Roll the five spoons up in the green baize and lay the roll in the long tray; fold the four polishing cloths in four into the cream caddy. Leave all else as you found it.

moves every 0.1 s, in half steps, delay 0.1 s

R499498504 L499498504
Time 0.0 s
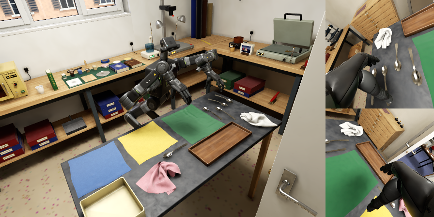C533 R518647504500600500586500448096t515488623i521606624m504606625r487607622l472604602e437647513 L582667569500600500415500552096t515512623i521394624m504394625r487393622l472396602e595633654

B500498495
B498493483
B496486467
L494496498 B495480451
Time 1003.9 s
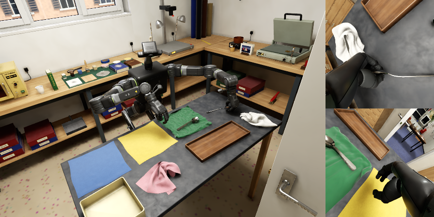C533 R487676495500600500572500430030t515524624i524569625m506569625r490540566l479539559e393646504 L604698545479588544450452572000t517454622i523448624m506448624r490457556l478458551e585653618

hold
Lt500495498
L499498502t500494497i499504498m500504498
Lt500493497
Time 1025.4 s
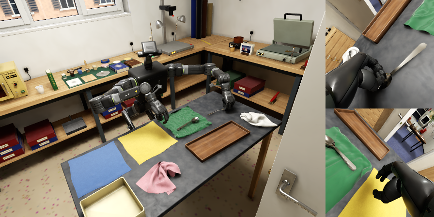C533 R487676495500600500572500430030t515524624i524569625m506569625r490540566l479539559e393646504 L602699548499600504480496598000t516460622i523446623m507449624r490459558l479460553e590660647

L499494502t502487495i499505498m503510495r500499498l500499498
L499492502t501489496i499504499m503508496
L499490502t501490497i500503499m502507496r499499499
L498490499500500500500t499490497m499507496r499499500
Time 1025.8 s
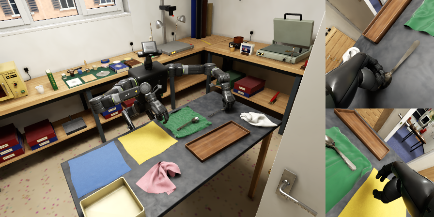C533 R487676495500600500572500430030t515524624i524569625m506569625r490540566l479539559e393646504 L602699548499600504481496598000t517460622i522445623m506450624r490458556l478458551e590660647

L498488499501500503500t499489496i500505498m500508496
L497486501503500503500
L499484502503500503500
L499484502503500503500
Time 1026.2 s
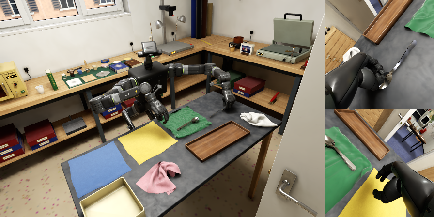C533 R487676495500600500572500430030t515524624i524569625m506569625r490540566l479539559e393646504 L601697548498600505481495598000t517460623i523445624m506451624r490457556l478458551e590659646

L497482501504500506500
L497482501504500506500
L497482501506500507500
L496480500507500505500
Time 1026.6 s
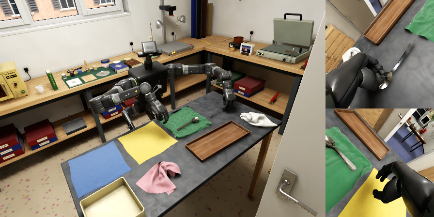C533 R487676495500600500572500430030t515524624i524569625m506569625r490540566l479539559e393646504 L601694548494600508481491598000t517460623i523445624m506451624r490457556l478458551e590658644

L494478500507500505500
L492476499505500504500
L492476499507498505500t498489496m500507497
L491474496507498505500
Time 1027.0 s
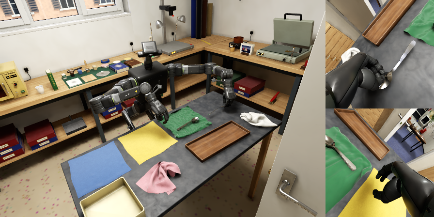C533 R487676495500600500572500430030t515524624i524569625m506569625r490540566l479539559e393646504 L600691548491599512481487597000t517460623i523445624m506451624r490457556l478458551e590657641

L491474496507500505500
L493478497507500505500
L492480499505500504500
L492484499503500503500
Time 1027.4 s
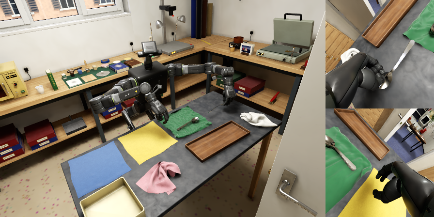C533 R487676495500600500572500430030t515524624i524569625m506569625r490540566l479539559e393646504 L599686547488598516481482596000t517460623i523445624m507451624r490457556l478458551e590654638

L494488500503500503500
L497492501
hold
hold
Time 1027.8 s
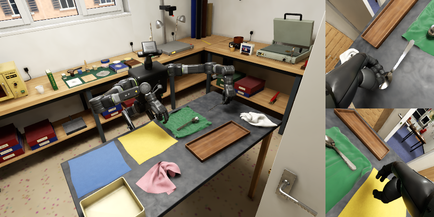C533 R487676495500600500572500430030t515524624i524569625m506569625r490540566l479539559e393646504 L598684547486597518481479596000t517460623i523445624m507451624r490457556l478458551e590653636

L497496501
L493496497
L485498494
L475498488502500501500t497488495m498506496
L464498482
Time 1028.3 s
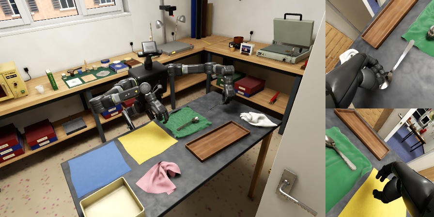C533 R487676495500600500572500430030t515524624i524569625m506569625r490540566l479539559e393646504 L596684546486597519481479596000t517460623i523445624m507451624r490457556l478458551e589653635

L453496476503500503500
L448496474503500503500e494490470
L444496473503500503500
L444496473503500503500
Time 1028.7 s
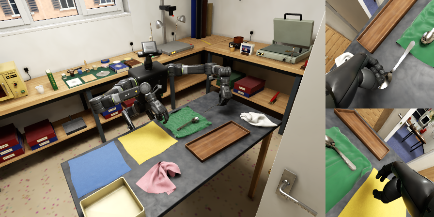C533 R487676495500600500572500430030t515524624i524569625m506569625r490540566l479539559e393646504 L589684542484597520482477596000t516460623i523445624m505451624r490457556l478458551e589653631

L444498473503502503500
L446496473503502503500
L446498473503500503500
L446498473504500501500
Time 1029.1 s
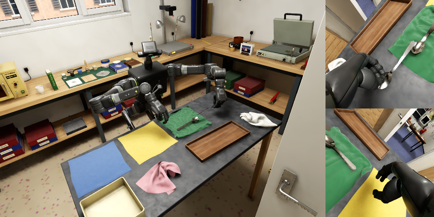C533 R487676495500600500572500430030t515524624i524569625m506569625r490540566l479539559e393646504 L578684537483596523483474595000t516460623i523445624m505451624r490457556l478458551e587652624

L449500472504500501500
L450500473506500502500t496489496i498506498e484490458
L452502473505500504500e484492462
L454502474503502503500
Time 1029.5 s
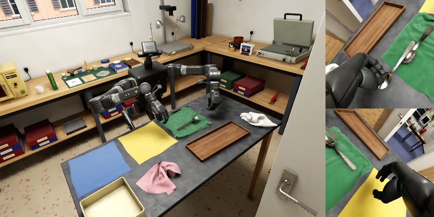C533 R487676495500600500572500430030t515524624i524569625m506569625r490540566l479539559e393646504 L567684531481595526483471594000t516460623i523445624m505451624r490457556l478458551e584651617

L453504476503502503500
L453504476504500501500
L452504473506500502500
L452502473
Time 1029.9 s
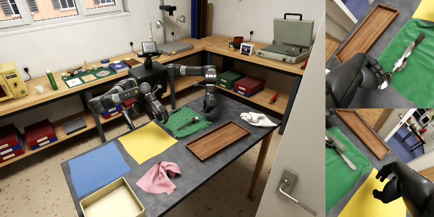C533 R487676495500600500572500430030t515524624i524569625m506569625r490540566l479539559e393646504 L558685526480594529484468593000t515460623i522446624m505451624r490457556l478458551e581650610

L454502474503500503500
L457504477503500503500
L464506482504500501500
L473508486
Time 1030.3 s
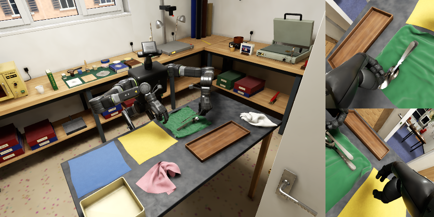C533 R487676495500600500572500430030t515524624i524569625m506569625r490540566l479539559e393646504 L548686520478592532485464592000t515460623i522446624m505451624r490457556l478458551e576650601

L482508491502500501500
L489510496
L494510498e497500497
L496512499
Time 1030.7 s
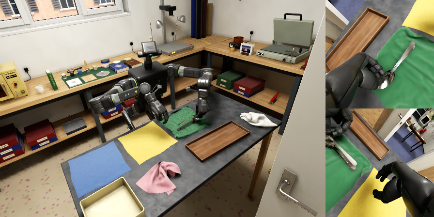C533 R487676495500600500572500430030t515524624i524569625m506569625r490540566l479539559e393646504 L545688518478592533486463592000t515460623i522446624m505451624r490457556l478458551e574651599

L496510499
L496508500
L497506501
hold
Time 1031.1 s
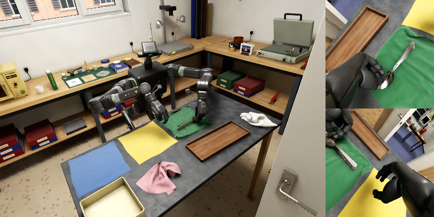C533 R487676495500600500572500430030t515524624i524569625m506569625r490540566l479539559e393646504 L544691517478592533485463592000t515460623i522446624m505451624r490457556l478458551e574651598

Lm500505498
hold
hold
hold
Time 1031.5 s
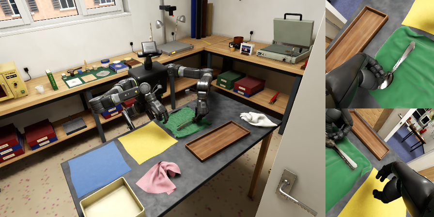C533 R487676495500600500572500430030t515524624i524569625m506569625r490540566l479539559e393646504 L544691517478592533485463592000t515460623i522446624m506451624r490457556l478458551e574652598

hold
L501500503
L501502503
L501504503t495489496m500506497
L501504503
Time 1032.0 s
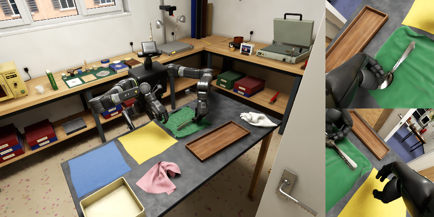C533 R487676495500600500572500430030t515524624i524569625m506569625r490540566l479539559e393646504 L544692517478592533485463592000t515460623i522446624m506451624r490457556l478458551e574652598

L501504503500498500500
L501504503
hold
L499502502
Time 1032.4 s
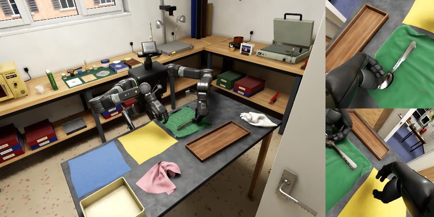C533 R487676495500600500572500430030t515524624i524569625m506569625r490540566l479539559e393646504 L544693517478592533485463592000t515460623i522446624m506451624r490457556l478458551e574653598

L499502502
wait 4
L501498503
hold
hold
hold
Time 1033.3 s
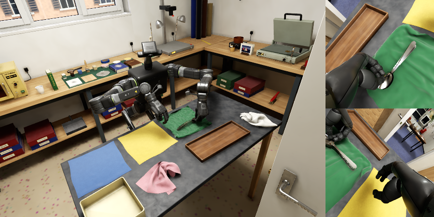C533 R487676495500600500572500430030t515524624i524569625m506569625r490540566l479539559e393646504 L544694517478592533485463592000t515460623i522446624m506451624r490457556l478458551e574653598

Lt497491496i500504498m500504498
Lt499497499i500501499m500501499
Lt500501500i500499500m500499500
Lt500501500i500499500m500499500
Lt499502500i500498500m500498500
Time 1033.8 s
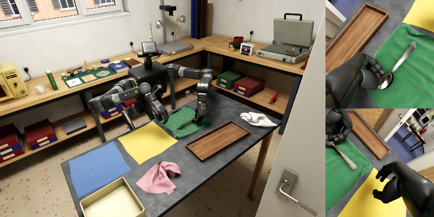C533 R487676495500600500572500430030t515524624i524569625m506569625r490540566l479539559e393646504 L544694517478592533485463592000t516462624i522445624m506450625r490457556l478458551e574653598

Lt499502500i500497500m500497500
Lt499506500i500494501m500492500r500501501l500501501
Lt500507500i500493501m500487500r500501504l501503503
Li501495501l500501504
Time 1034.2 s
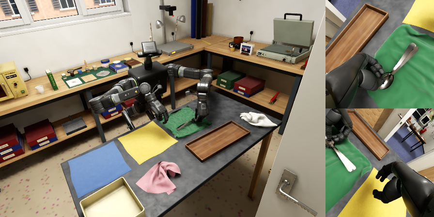C533 R487676495500600500572500430030t515524624i524569625m506569625r490540566l479539559e393646504 L544694517478592533485463592005t515464624i522442624m506446625r490458556l478458551e574653598

Lt500503501m500494501r500501507l501502504
Lt500502501l501501505
Li500499501r500501505l501501504
Lr500500502l500500503
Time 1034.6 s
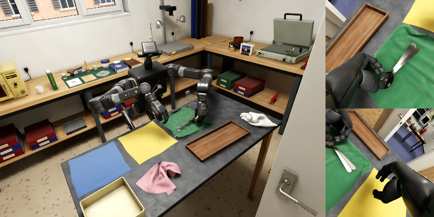C533 R487676495500600500572500430030t515524624i524569625m506569625r490540566l479539559e393646504 L544694517478592533485463592019t515471624i523437625m506436625r490459564l479461557e574653598

Lr500500502
Ll500500501
hold
hold
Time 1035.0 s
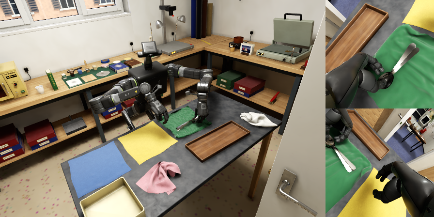C533 R487676495500600500572500430030t515524624i524569625m506569625r490540566l479539559e393646504 L544694517478592533485463592020t515471625i523436626m506436626r490459566l478461559e574653598

hold
L500496504498498499500
L500494504
L501490503496498499500
L501486503494500498500
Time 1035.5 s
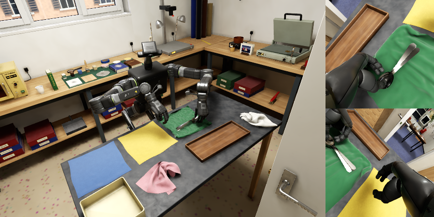C533 R487676495500600500572500430030t515524624i524569625m506569625r490540566l479539559e393646504 L544694517478592532484464592020t515471625i523436626m506436626r490459566l478461559e574653599

L501482503493498495500
L505478504493498495500
L512478509492496493500
L521478512492494493500
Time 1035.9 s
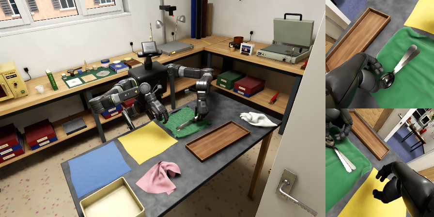C533 R487676495500600500572500430030t515524624i524569625m506569625r490540566l479539559e393646504 L544691517480594529482468593020t515471625i523436626m506436626r490459566l478461559e575651600

L531480520491490490500
L540478524489486489500
L545478528487486489500
L547478528488486487500e521486542
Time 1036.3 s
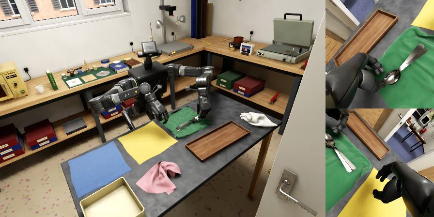C533 R487676495500600500572500430030t515524624i524569625m506569625r490540566l479539559e393646504 L551687520485597520473476593020t515471625i523436626m506436626r490459566l478461559e580649608

L545480528490486488500e519484541
L545478528490484488500
L542482524492486488500
L535482520493488489500
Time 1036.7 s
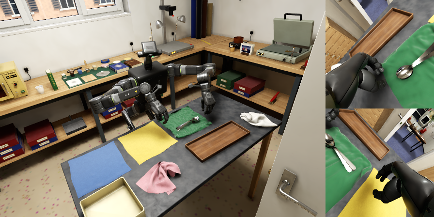C533 R487676495500600500572500430030t515524624i524569625m506569625r490540566l479539559e393646504 L560684524490599512463485592020t515471625i523436626m506436626r490459566l478461559e583647614

L526488516495492492500
L515490512496494494500
L508494507
hold
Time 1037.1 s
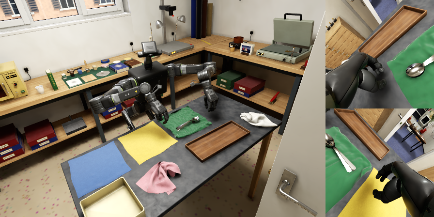C533 R487676495500600500572500430030t515524624i524569625m506569625r490540566l479539559e393646504 L566681527496600508457491590020t515471625i523436626m506436626r490459566l478461559e585646618

hold
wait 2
Lt500504501i501494501m500497500r500501501
Lt500516502i500480502m500487502r500504511l501502505
Lt500531501i499469501m499474503r498489540l501499526
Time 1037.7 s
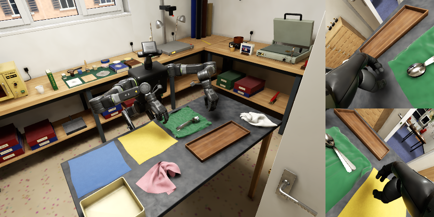C533 R487676495500600500572500430030t515524624i524569625m506569625r490540566l479539559e393646504 L566681527496600508456491589024t515473625i524433626m506435626r490460567l478461559e585646619

Lt500536498i497468498m498470501r497461554l497476546
Lt500527496i497478496m498471498r498435542l492441540
Li499488497m498481497r499449519l492437518
Lr501472501l496459499
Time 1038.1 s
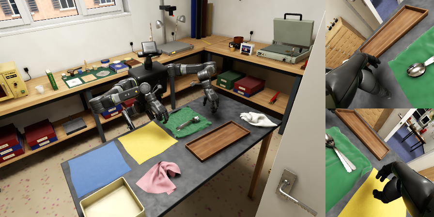C533 R487676495500600500572500430030t515524624i524569625m506569625r490540566l479539559e393646504 L566681527496600508456491589095t515509624i521398625m505400627r487415624l474425610e585646619

Lr500487498l500483494
Lr500491498l500494497
hold
Rt500496501i500505501m500502500r500499501 Ll500498499
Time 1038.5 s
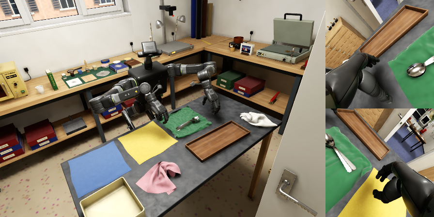C533 R487676495500600500572500430030t515524624i524569625m506569625r490540566l479539559e393646504 L566681527496600508456491590096t515512623i521394624m504394625r487394622l472397603e585646619

Rt500485503i499517503m500512502r500497512l501499504
Rt500473501i498527501m499524502r498512541l501501526
Rt501469498i497527498m498526501r496544554l497524546
Rt501477496i498520496m498526498r496562543l491558541
